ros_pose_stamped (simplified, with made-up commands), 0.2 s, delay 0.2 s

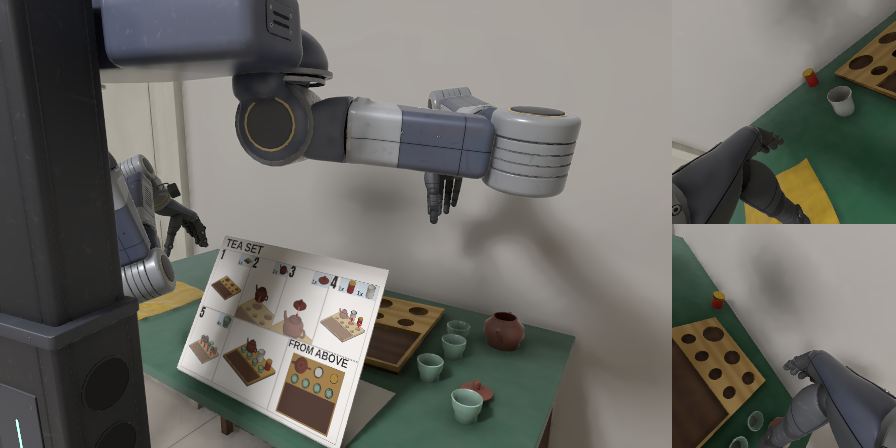R 478 -340 290, -4 0 -100, 98 20 -4, 96, tips 15 -9 124, 21 103 125, 4 103 125, -12 103 122, -28 100 105. L 422 288 156, 0 0 -100, -98 17 0, 96, tips 15 12 123, 21 -106 124, 4 -106 125, -13 -107 122, -28 -104 102. Base. Camera -430 -507 470, 90 39 -22, 40 -92 0
right_pose: {position: {x: 0.4781, y: -0.3401, z: 0.2896}, orientation: {x: -0.634, y: -0.773, z: 0.014, w: 0.014}}
right_gripper: {position: 0.0960}
right_thumb: {thumb_x: 0.0150, thumb_y: -0.0088, thumb_z: 0.1241}
right_index: {index_x: 0.0211, index_y: 0.1025, index_z: 0.1253}
right_middle: {middle_x: 0.0040, middle_y: 0.1026, middle_z: 0.1253}
right_ring: {ring_x: -0.0125, ring_y: 0.1026, ring_z: 0.1217}
right_little: {little_x: -0.0277, little_y: 0.0996, little_z: 0.1048}
left_pose: {position: {x: 0.4224, y: 0.2884, z: 0.1559}, orientation: {x: 0.643, y: -0.766, z: 0.000, w: 0.000}}
left_gripper: {position: 0.0960}
left_thumb: {thumb_x: 0.0150, thumb_y: 0.0120, thumb_z: 0.1231}
left_index: {index_x: 0.0211, index_y: -0.1057, index_z: 0.1242}
left_middle: {middle_x: 0.0040, middle_y: -0.1062, middle_z: 0.1253}
left_ring: {ring_x: -0.0125, ring_y: -0.1069, ring_z: 0.1215}
left_little: {little_x: -0.0281, little_y: -0.1044, little_z: 0.1022}
base: {forward: 0.0000, left: 0.0000, turn_left: 0.000}

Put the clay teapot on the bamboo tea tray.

right_pose: {position: {x: 0.4929, y: -0.3987, z: 0.2265}, orientation: {x: -0.516, y: -0.855, z: 0.041, w: 0.021}}
right_thumb: {thumb_x: 0.0150, thumb_y: -0.0091, thumb_z: 0.1243}
right_index: {index_x: 0.0211, index_y: 0.1016, index_z: 0.1252}
right_middle: {middle_x: 0.0040, middle_y: 0.1024, middle_z: 0.1253}
right_ring: {ring_x: -0.0125, ring_y: 0.1027, ring_z: 0.1216}
right_little: {little_x: -0.0281, little_y: 0.1014, little_z: 0.1042}
left_pose: {position: {x: 0.4221, y: 0.2886, z: 0.1560}, orientation: {x: 0.643, y: -0.766, z: 0.000, w: 0.000}}
